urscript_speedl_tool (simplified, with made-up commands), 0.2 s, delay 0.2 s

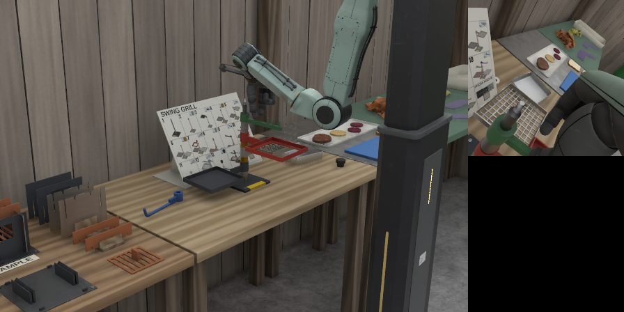R 88 605 2202, -1 100 7, 56 -5 83, 11, tips 20 35 149, 21 76 150, 8 54 80, -13 50 72. Base. Camera 887, 0 33 94, 100 0 0

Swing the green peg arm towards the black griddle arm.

speedl(in_tool([-0.045, 0.073, 0.068, 0.06, 0.40, 0.32]), a=5)
rq_move(228)
set_thumb([0.000, 0.000, 0.000])
set_index([0.000, -0.005, 0.000])
set_middle([0.000, -0.005, 0.015])
set_ring([0.000, -0.001, 0.007])
set_base([0.000, 0.000, 0.00])
